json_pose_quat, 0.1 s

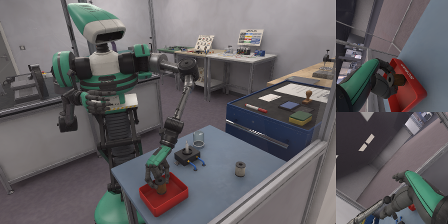R 420 36 352, 16 99 -4, 98 -15 8, 96, tips 15 -12 123, 21 106 124, 4 106 125, -13 107 122, -28 104 102. L 610 177 57, 41 10 -91, -27 96 -2, 31, tips 13 -24 124, 24 -71 125, 6 -70 125, -10 -43 56, -22 -42 51. Base. Camera 1204 127 611, -90 15 -41, 20 98 -7
{"right": {"position": [0.420, 0.036, 0.352], "rotation": [0.427, -0.528, -0.491, -0.545], "gripper": 0.096, "thumb": [0.015, -0.012, 0.123], "index": [0.021, 0.106, 0.124], "middle": [0.004, 0.106, 0.125], "ring": [-0.013, 0.107, 0.122], "little": [-0.028, 0.104, 0.102]}, "left": {"position": [0.610, 0.177, 0.057], "rotation": [0.214, -0.136, 0.967, 0.021], "gripper": 0.031, "thumb": [0.013, -0.024, 0.124], "index": [0.024, -0.071, 0.125], "middle": [0.006, -0.070, 0.125], "ring": [-0.010, -0.043, 0.056], "little": [-0.022, -0.042, 0.051]}, "base": [0.000, 0.000, 0.000]}

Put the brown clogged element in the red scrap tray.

{"right": {"position": [0.420, 0.036, 0.353], "rotation": [0.427, -0.528, -0.491, -0.546]}, "left": {"position": [0.611, 0.177, 0.045], "gripper": 0.016, "thumb": [0.014, -0.042, 0.119], "index": [0.023, -0.060, 0.122], "middle": [0.006, -0.061, 0.123], "ring": [-0.010, -0.042, 0.056], "little": [-0.021, -0.042, 0.051]}}
